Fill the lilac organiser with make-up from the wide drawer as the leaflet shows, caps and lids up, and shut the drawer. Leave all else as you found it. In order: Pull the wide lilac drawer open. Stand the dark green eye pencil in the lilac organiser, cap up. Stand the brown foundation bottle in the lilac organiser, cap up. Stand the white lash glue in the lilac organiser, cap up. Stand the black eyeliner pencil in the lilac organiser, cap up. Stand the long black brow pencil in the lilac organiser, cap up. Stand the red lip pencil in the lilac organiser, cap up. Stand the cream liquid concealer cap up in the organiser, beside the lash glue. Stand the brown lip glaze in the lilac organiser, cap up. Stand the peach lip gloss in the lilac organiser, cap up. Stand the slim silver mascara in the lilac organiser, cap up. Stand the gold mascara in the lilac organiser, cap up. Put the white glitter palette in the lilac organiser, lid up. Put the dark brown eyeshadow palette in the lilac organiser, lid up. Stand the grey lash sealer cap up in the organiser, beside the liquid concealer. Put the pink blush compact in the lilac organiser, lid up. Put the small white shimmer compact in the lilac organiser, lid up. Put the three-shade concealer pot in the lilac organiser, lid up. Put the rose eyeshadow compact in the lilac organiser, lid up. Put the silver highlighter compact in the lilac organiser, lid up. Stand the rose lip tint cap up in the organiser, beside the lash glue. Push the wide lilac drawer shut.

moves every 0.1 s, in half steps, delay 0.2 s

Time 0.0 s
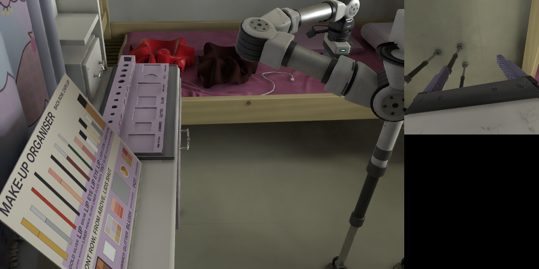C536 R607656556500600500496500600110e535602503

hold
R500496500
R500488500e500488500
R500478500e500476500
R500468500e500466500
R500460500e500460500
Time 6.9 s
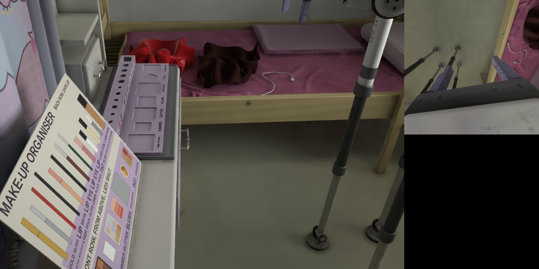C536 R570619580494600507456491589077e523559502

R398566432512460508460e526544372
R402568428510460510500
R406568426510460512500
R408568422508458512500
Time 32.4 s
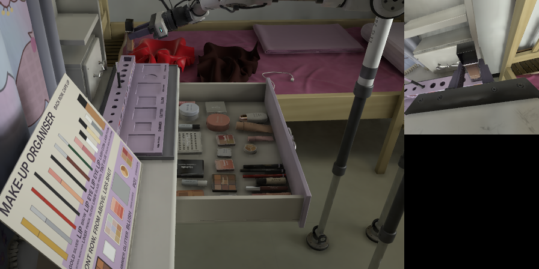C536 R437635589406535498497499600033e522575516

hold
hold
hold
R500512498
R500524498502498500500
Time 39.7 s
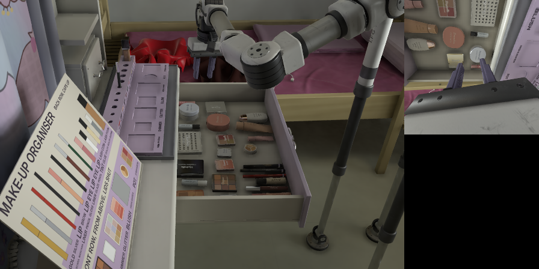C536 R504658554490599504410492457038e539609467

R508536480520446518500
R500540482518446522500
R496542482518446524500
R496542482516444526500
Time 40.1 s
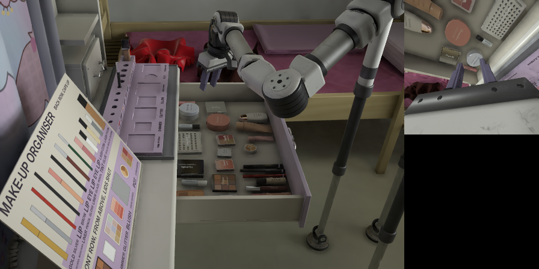C536 R506665550474596512436493424038e552621459

R496540482516444526500
R496540480516446526500e554544496
R494542480516448524500e510496486
R484552484512460518500e450442484
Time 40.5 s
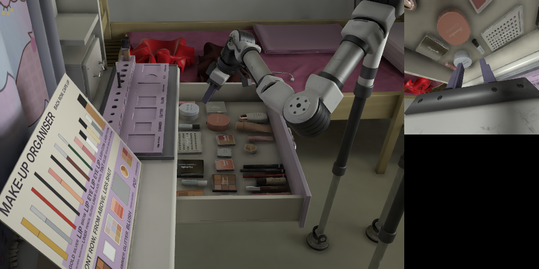C536 R505675545450586508479497402038e565632457

R470560488506476512500e420418496
R462558494502488506500e438444512
R466548498e468476516
R482528500e488494510
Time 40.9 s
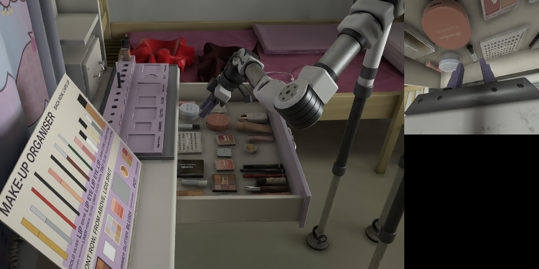C536 R499686544443582502495500400038e554620456

R494510500e496498502
hold
hold
R500498500500500500484
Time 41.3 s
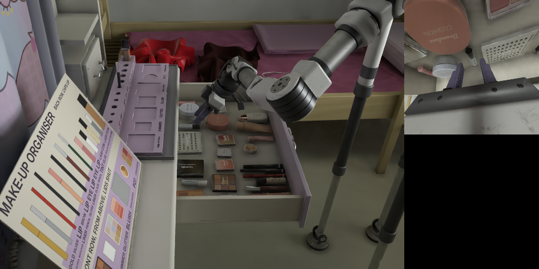C536 R497690544443582502496500400038e552619458

hold
hold
hold
hold
hold
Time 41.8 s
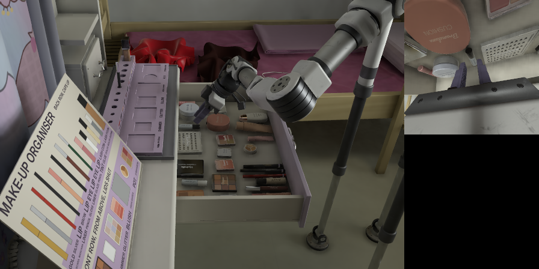C536 R497690544443582502496500400022e552619458

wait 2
R500502500
R496508500500496500500e492496506
R494516500500492500500e484492512
R496524500e482490514
R498528500500496500500e480488514
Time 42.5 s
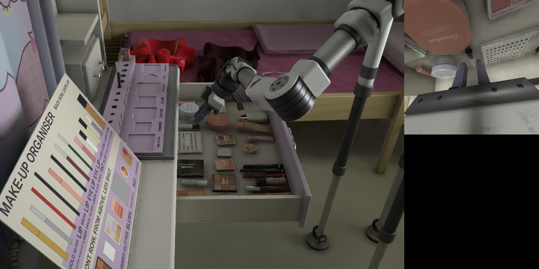C536 R496692544443582501499500400022e550618459

R498530500e478484514
R500530500e480484514
R500518500e488490508
R500506500e496496502
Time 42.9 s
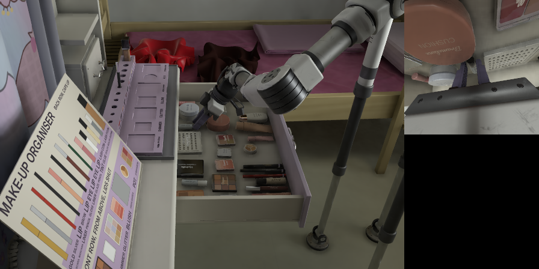C536 R496698544443582500501500400022e546615462

R500506500500500500500
hold
hold
R500506500500500498496
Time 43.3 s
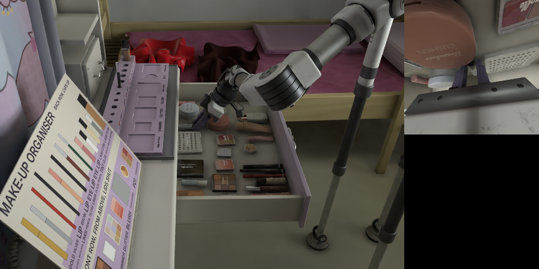C536 R495698544442582500500500400021e545615463

hold
R500506500500500500496
hold
hold
R500506498498500498496
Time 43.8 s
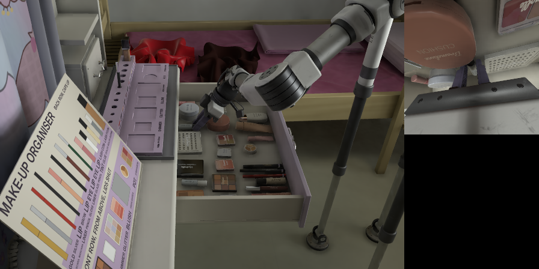C536 R495698544442581500500501400019e545615463

hold
R500506498500500498496
R500506498500500500496
R500506498500500500505
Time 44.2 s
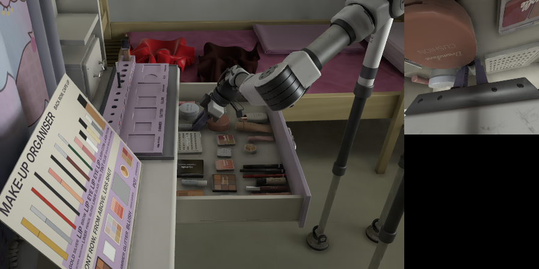C536 R495698544442582500500500400017e545615463

hold
hold
R504480498
R508452498498500498500
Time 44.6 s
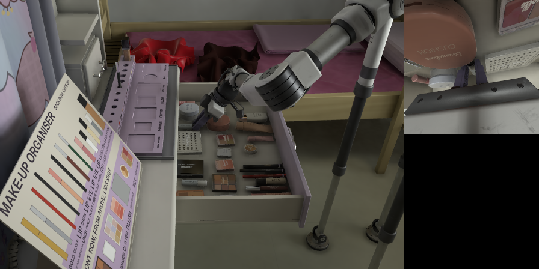C536 R495698544442581501500501400017e546615462

R510428502498504496500e486458484
R512420504494512494500
R516424510486532486500
R520434514478552478500
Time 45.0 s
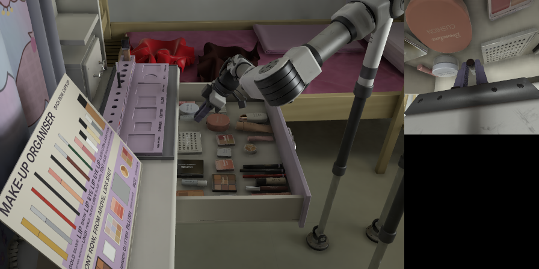C536 R498685544444583501496498400017e543607459

R522442518474566472500
R524446518470574468500
R526444518468576466500
R524444518468578466500
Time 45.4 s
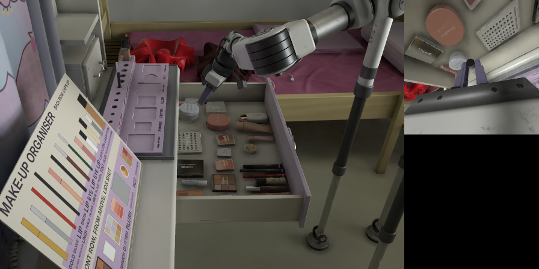C536 R504670548466594505444484419017e535585461

R522444516468578466500
R518444514468578468500
R504448512466578476500
R484452510464576484500
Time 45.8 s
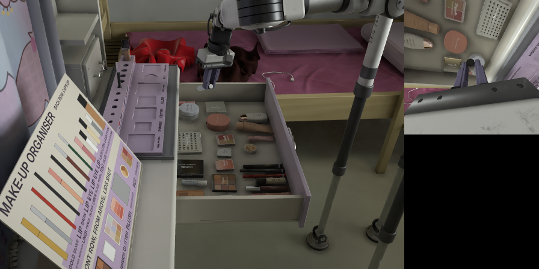C536 R508660550487599496409487461017e529566471

R460456506462574494500
R438460504462576506500
R412464504464576516500
R394468506464576524500
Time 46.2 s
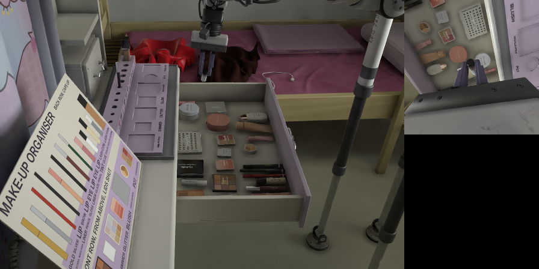C536 R500650552484596476403489520017e525556485

R384470508466578530500
R380470510468578532500
R378468512468578534500e500498504
R380470514468578534500e500508488
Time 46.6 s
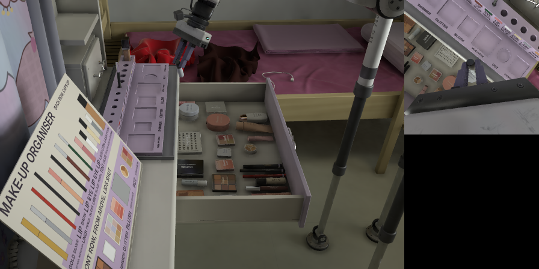C536 R476643554450582472433484573017e525550495

R386474512468574530500e500510482
R394476514472568528500e500518472
R410490510482548520500e498524478
R426506504490528512500
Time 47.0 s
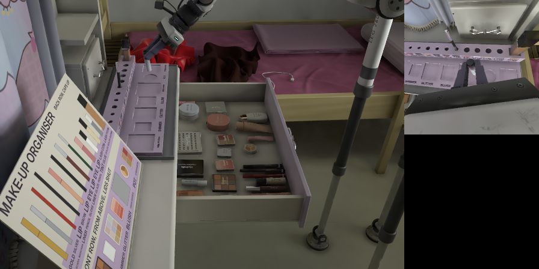C536 R451637557423563490484495599017e525552492

R436514500496514506500
R448518498
R470512498
hold
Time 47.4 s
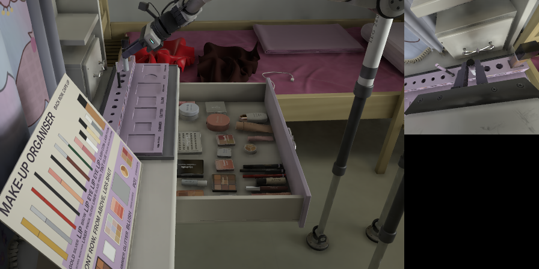C536 R437639557419558498497500600017e524558493

hold
hold
hold
R502512500
R504520500498498498500
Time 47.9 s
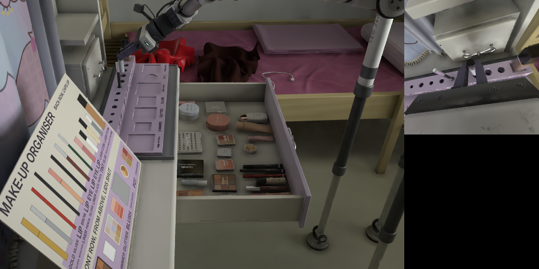C536 R436640557419558498497499600017e524558493

R502522500
R502522500
R502528500
R500534502
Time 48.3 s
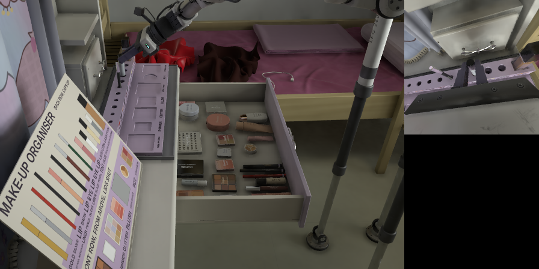C536 R436644557419559497496500600017e523561494

R500536502
R502534500
R502520500
hold
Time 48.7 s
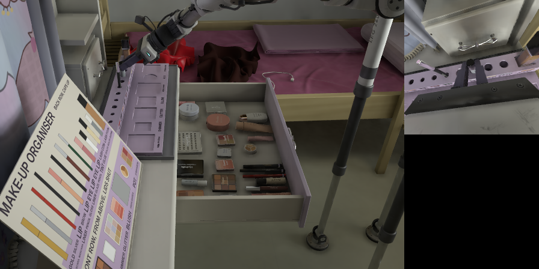C536 R436651557419559497496500600017e522567496

hold
R500506500500500498510
R500506500500500498505
hold
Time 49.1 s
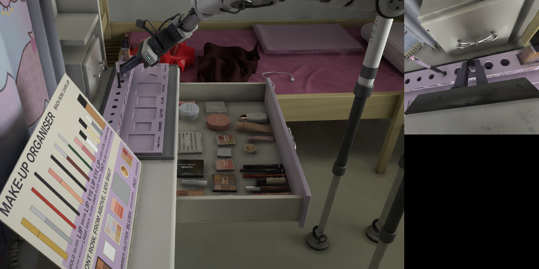C536 R436652557419558497496500600017e522567496

hold
hold
hold
hold
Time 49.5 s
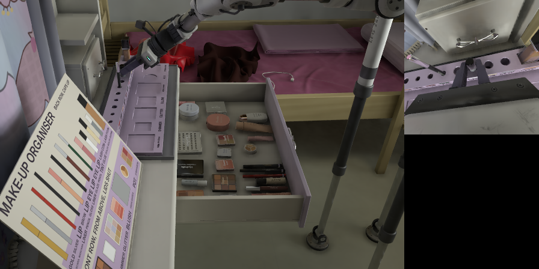C536 R436652557419559497496500600022e522567496

hold
R504496500
R522480500
R542466498
R564466486500500492500
R582478472502500484500
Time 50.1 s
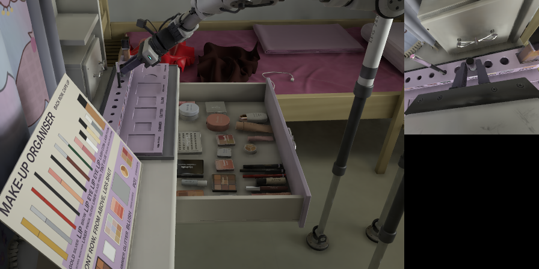C536 R441649557419559497496500600022e523563493

R600500448502500472500
R614520428502500462500e530462416
R620528420502500456500e536478406
R624530420502500454500e540478414
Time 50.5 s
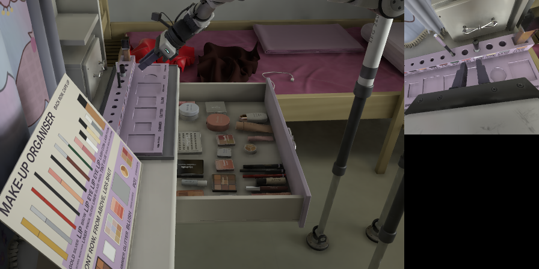C536 R459647549429570498497500600022e528553479

R624530422502500454500e544496412
R624532422502500454500e548504412
R622538422502500450500e546498428
R620542424502500446500e542496442
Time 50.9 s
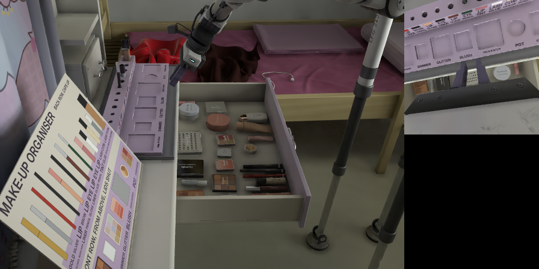C536 R485653532455589499497500600022e537551459

R620546426502498442500e538508448
R620550428502498440500e534524450
R618554430502500438500
R618556430502500436500
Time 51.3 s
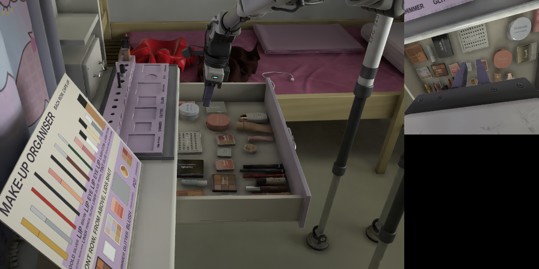C536 R515663514499600500496500600022e546552447

R618554432502500434500
R612552434502500438500
R592560448502500450500
R568568464502500466500
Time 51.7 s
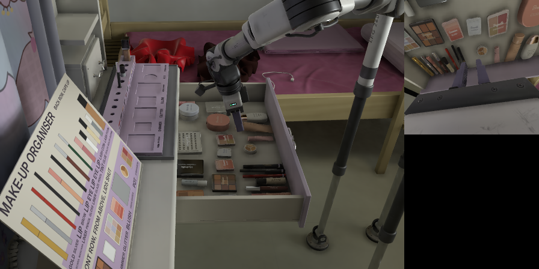C536 R539675499544590501496500600022e551564440

R540566482500500482500e516584488
R518558494e516574492
R508536500e504534500
Re496506504
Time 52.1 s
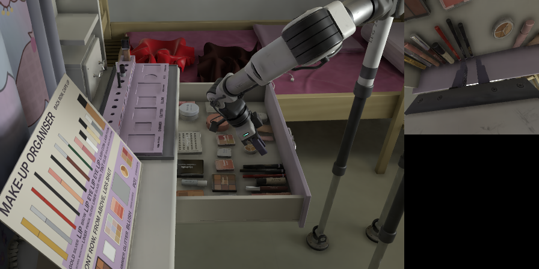C536 R549688494558582503496500600022e554581437

R500500500500500500500
hold
R498504500
R498520504500498500500
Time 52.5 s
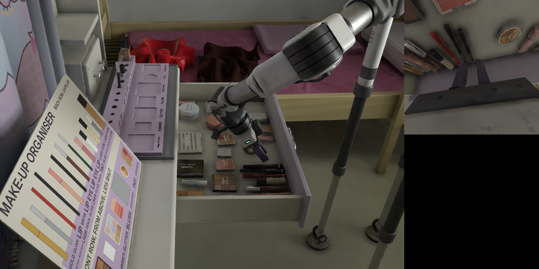C536 R549690494558582502496500600022e553582438

R500536508500496500500e506538502
R502540506e518552496
R502534502e514546500
R500520500
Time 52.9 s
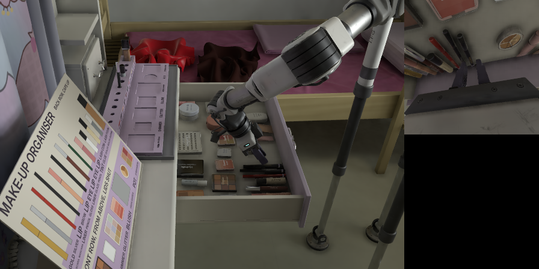C536 R549695495558582504494500600022e555589438

hold
R500502500
hold
R500502500500500500496
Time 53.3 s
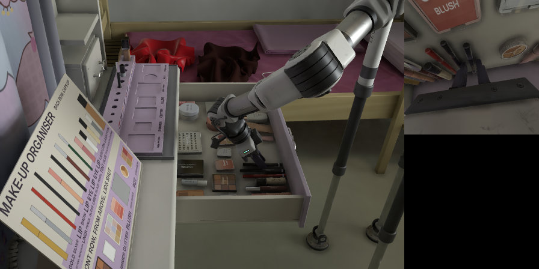C536 R549698495558582504494500600022e555592438

hold
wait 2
R500502498498500502496
hold
R502502498500500500496
